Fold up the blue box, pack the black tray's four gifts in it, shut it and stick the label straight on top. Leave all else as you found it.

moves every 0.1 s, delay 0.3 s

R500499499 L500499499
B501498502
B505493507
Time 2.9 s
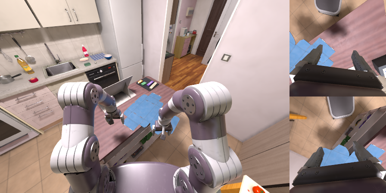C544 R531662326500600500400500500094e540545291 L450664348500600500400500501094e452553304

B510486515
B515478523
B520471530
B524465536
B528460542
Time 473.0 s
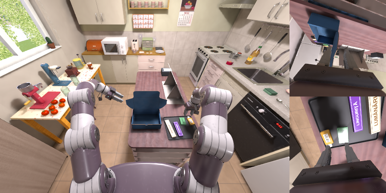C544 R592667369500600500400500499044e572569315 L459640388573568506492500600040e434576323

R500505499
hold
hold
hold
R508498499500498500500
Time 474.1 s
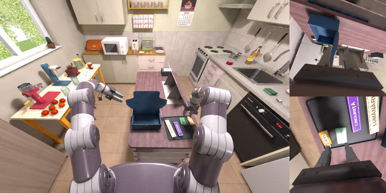C544 R594667369500600500400500497044e573569316 L459640388573568506492500600040e434576323

R504505499
R500504499500500499500
hold
hold
hold
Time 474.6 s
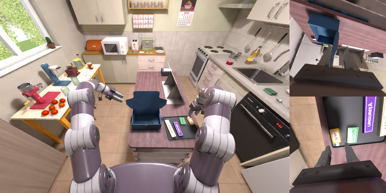C544 R604667368500600501401500489044e578571315 L459640388573568506492500600040e434576323

R492498499500502500500
R483497499500504500500
R473495499499506500500
R469495499499507501500
R471495499499507501500
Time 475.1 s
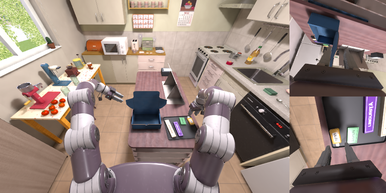C544 R603668368501600501400501490044e577571316 L459640388573568506492500600040e434576323

R477497499500506501500
R488501499
R496505499
R500505499
hold
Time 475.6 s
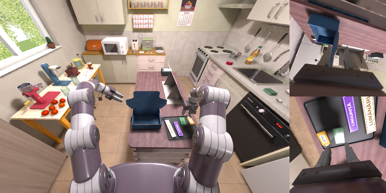C544 R589666369500600500400500502044e570567315 L459640388573568506492500600040e434576323

hold
hold
R508498498500498500500
R517497498500496499500
R526496499501494499500
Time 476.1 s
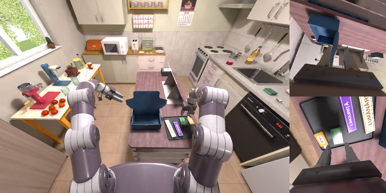C544 R588668369500600500400500502044e569568316 L459640388573568506492500600040e434576323

R531495500501493500500
R529496499501493500500
R522497499501494499500
R512501499
R503505499
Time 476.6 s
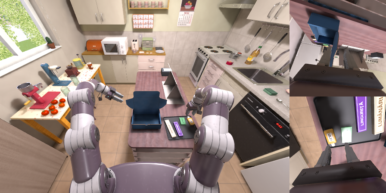C544 R600666369500600501400500493044e574570315 L459640388573568506492500600040e434576323

R500504499
hold
hold
R492498498500502500500
R483497498499504500500
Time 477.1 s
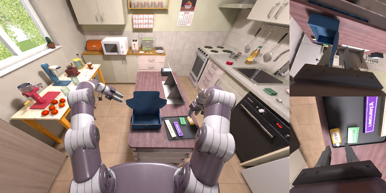C544 R604668369501600501401501489044e578572315 L459640388573568506492500600040e434576323

R473496499499506500500
R468495500499507501500
R471495500499507501500
R478497499500506501500
R488502499
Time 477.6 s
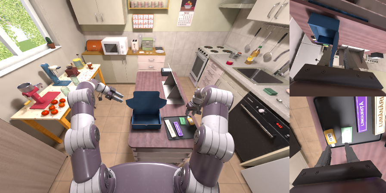C544 R596667369501600500400501496044e574570315 L459640388573568506492500600040e434576323

R496506499
hold
R500501499
hold
hold
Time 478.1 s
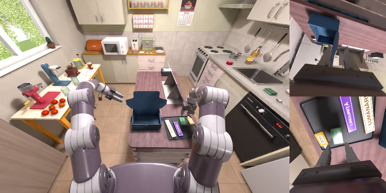C544 R588668369500600500400500502044e569568316 L459640388573568506492500600040e434576323

R508498498500498500500
R517497499500496500500
R526496499501494499500
R531496499501493499500
R529496499501493499500
R522497499501494499500
